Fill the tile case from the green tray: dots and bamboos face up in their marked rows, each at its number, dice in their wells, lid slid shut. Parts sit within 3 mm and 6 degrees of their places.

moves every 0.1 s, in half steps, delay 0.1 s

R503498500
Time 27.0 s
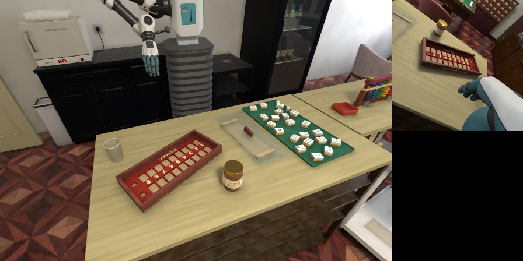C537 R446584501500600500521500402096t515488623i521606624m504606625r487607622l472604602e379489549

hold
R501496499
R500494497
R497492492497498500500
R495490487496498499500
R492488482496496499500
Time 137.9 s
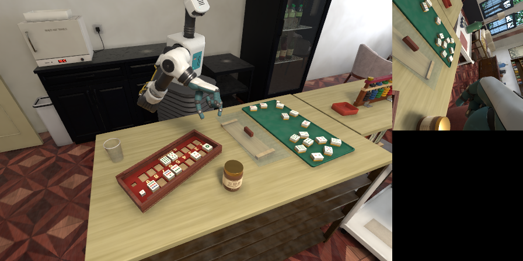C537 R516593409516588456597493522031t515515624i515579626m506544574r490540566l479539559e447607462

R597496575501470499500
R598496573501470499500
R598496573500470500500
R598496573500470500500
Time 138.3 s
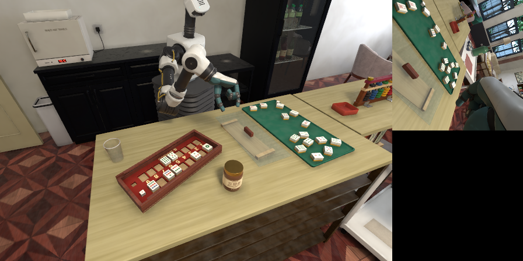C537 R536593424525589461591492541031t515515624i515579626m506544574r490540566l479539559e470613464

R598498573500472500500
R598504573500472500500
R597512575500470500500
R594522572501470499500
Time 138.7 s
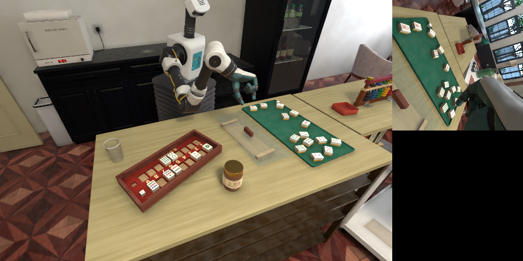C537 R556594438532589467581493558031t515515624i515579626m506544574r490540566l479540559e493615473

R591532569501470499500
R589542565499470499500
R589548565499470499500
R588552567500472500500
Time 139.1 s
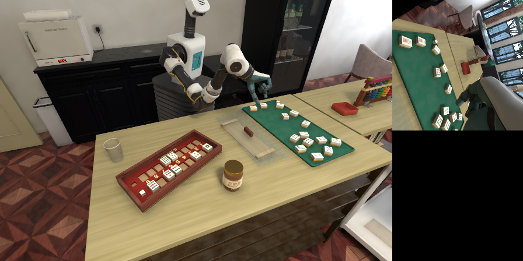C537 R574603451539588474567492574031t515515624i515579626m506544574r490540566l479539559e508618484

R587552565501472499500
R587552565501470499500
R586552563499470499500
R588552564499470499500
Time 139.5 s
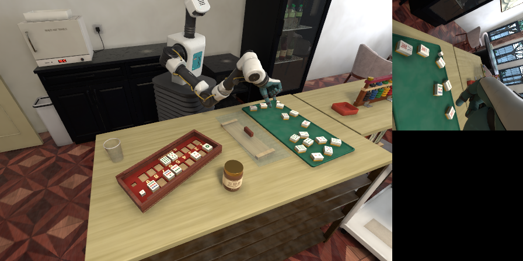C537 R592614464544588483551491586031t515515624i515579626m506544574r490540566l479540559e518618496

R587554565499472499500
R587554565501472499500
R584556563501472499500
R573560553500472497500
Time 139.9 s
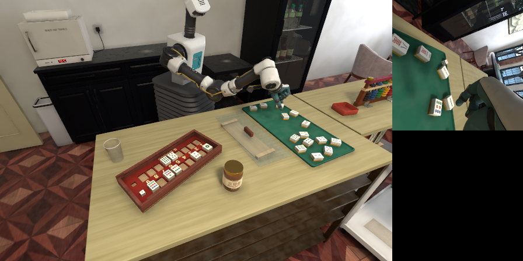C537 R607624476546588491535491593031t515515624i515579626m506544574r490540566l479540559e525615502

R559564543499476499500
R537560528499482499500
R518546516499490499500
R505526507
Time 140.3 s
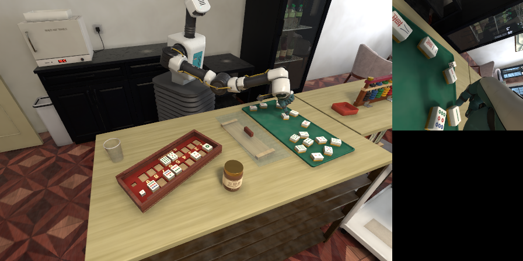C537 R618637483547588498520491598031t515515624i515579626m506544574r490540566l479540559e530606505

R500508503500498500500
hold
hold
hold
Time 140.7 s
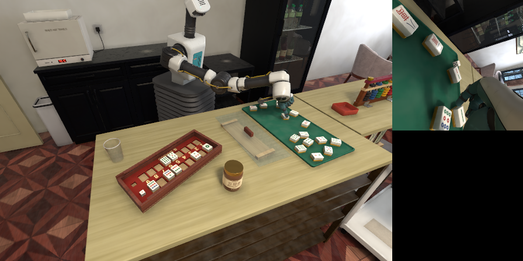C537 R619639483547588499519491598031t515515624i515579626m506544574r490540566l479540559e530604505

hold
hold
R497496503
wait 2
R497498503
R497508503
R499518501
R499522501
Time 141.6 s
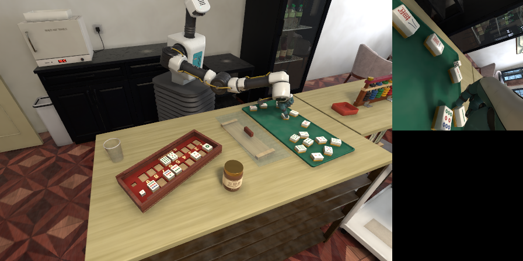C537 R618640483547588499519491598031t515515624i515579626m506544574r490540566l479540559e530604505

R499516501
R499508504
hold
hold
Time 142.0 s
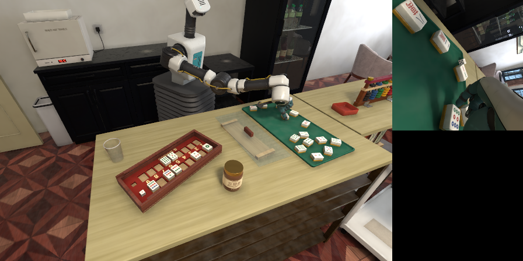C537 R618644483547588499519491598031t515515624i515579626m506544574r490540566l479540559e530605504

hold
R497498503t500505500i500495500
hold
Rt500505500i500494500
R499494504t500504500i500494500
Rt500504500i500494500
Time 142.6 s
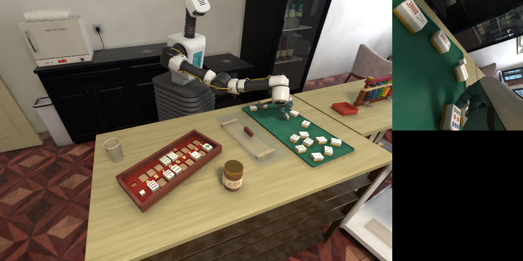C537 R618644483547588499519491598025t515519624i515574626m506544574r490540566l479540559e530605504

R499492504t500502500i500496499
R497492503t501508499i501491498m500500498r500500498l500500499
R497486503t501514497i502486496m500500497r500500497l500500497
R497468503499504499500t501515497m500500497r500500497
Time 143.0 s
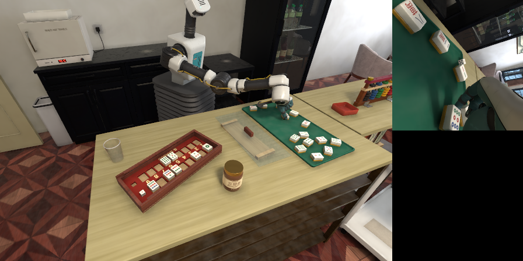C537 R618643483547588499519491598022t515520625i515571625m506544573r490540565l479540559e530605505

R496448502499508499500t500516497i501485497m500500497r500500497l501500497
R488434495500520500500m500500497r500500497
R475432486500532500500m500500497r500500497l501501498
R463436475501542499500t501515497m500500497r500500497l500500498
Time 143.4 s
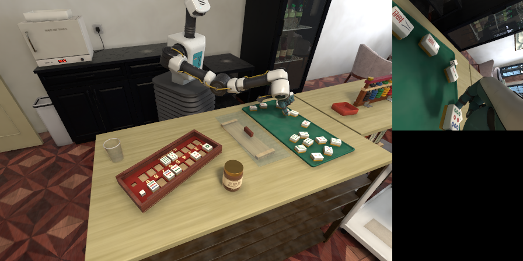C537 R617634482547588494528491596021t515521624i515571626m507544569r490540561l479540555e529610507

R456442468501544499500
R451450461501542499500m500500497r500501497l500500498
R451454458500540500500
R450458457500542500500
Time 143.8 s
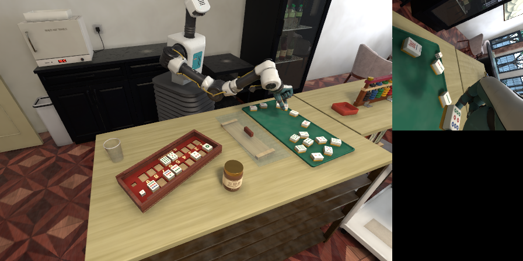C537 R610624475545587483551490585021t515521624i514571626m507544566r490540558l479540553e526618508

R450458457500542500500m500501498r499501499l500501499
R449460458500542500500
R450458457500542500500
R451460458500540500500r500502499l500501499
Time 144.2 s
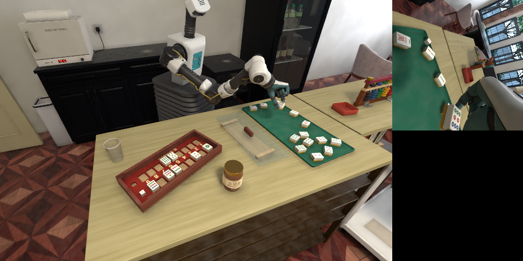C537 R598615465538587470576489565022t515521624i514571626m507545563r490542556l478541551e522623507

R450460457500542500500
R450460457500542500500
R450460457500542500500
R448462456499540499500
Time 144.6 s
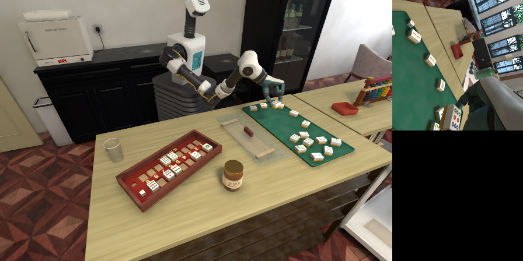C537 R588608455528588461591489540022t515521624i514571626m507545563r490543556l478542551e520623504

R447466454499542499500t500515496i503485496
R447472451500542500500
R448474453500542500500
R445478450500542500500
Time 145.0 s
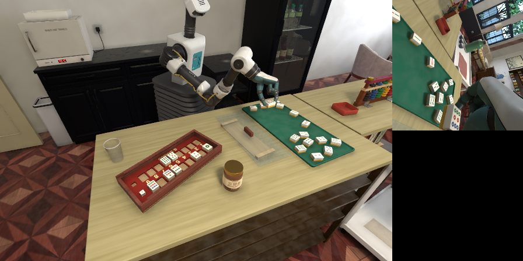C537 R578603446519587455598488517022t515521624i515570625m507545563r490543556l478542551e519623502

R444484452500542500500
R445488450500542500500
R444492449499542501500
R444494449499542501500
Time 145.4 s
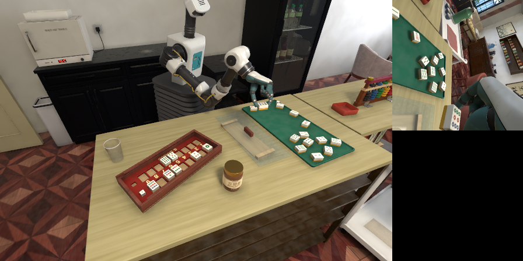C537 R567600436505588452598488488022t515521624i516570625m507545563r490543556l478542551e517623498

R443496450500540500500
R441496452499542499500
R440496453499542499500
R438496455500542500500
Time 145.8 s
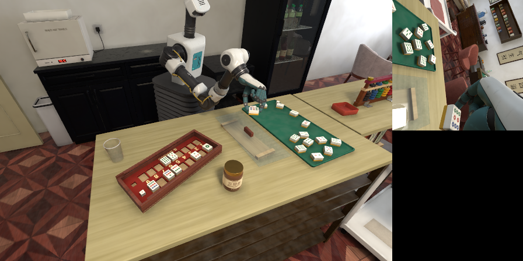C537 R555600425492588453591487461022t515521624i516570625m507545563r490543556l478542551e513623493

R438496455500542500500
R436496458500542500500
R434496459500542500500
R433496461500542500500
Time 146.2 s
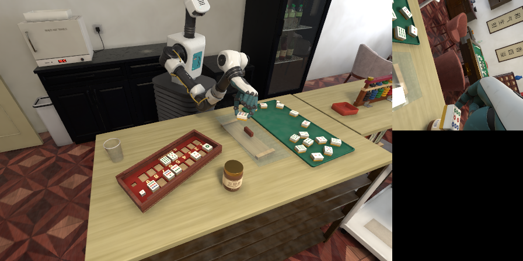C537 R542600416479588457576487436022t515521624i516570625m507545563r490543556l478542551e508622488

R430496461500538500500
R416500459499526501500
R400504452
R393516448
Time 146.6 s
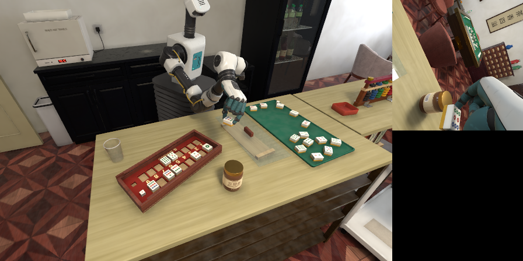C537 R525600406469588464557487419022t515521624i516570625m507545563r490543556l478542551e496623479

R394524447
R397536450
R400542452
R402548454
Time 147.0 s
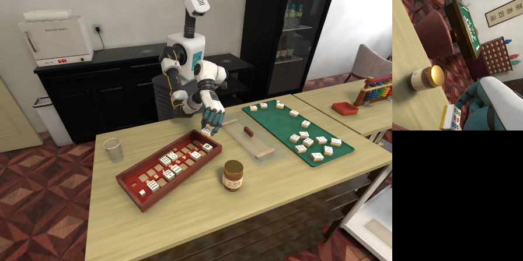C537 R504607395468588464557488419022t515521624i516570625m507545563r490543556l478542551e468625471

R404550453
R406552452
R406552452
R404554453t502515497
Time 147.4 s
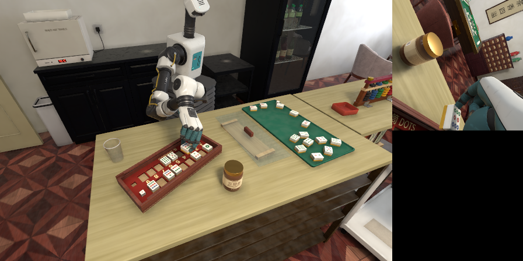C537 R485618385468588464557488419022t515521624i516570625m507545563r490543556l478542551e437620470

R409558457
R423562462
R438568470
R462564482
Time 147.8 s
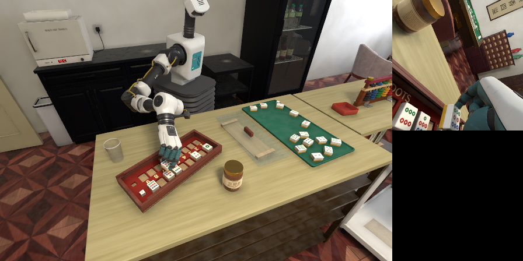C537 R468631376468588464557488419022t516521624i516570625m507545563r490543556l478542551e417606473

R481552494
R494528500499500499500
R497508503
hold
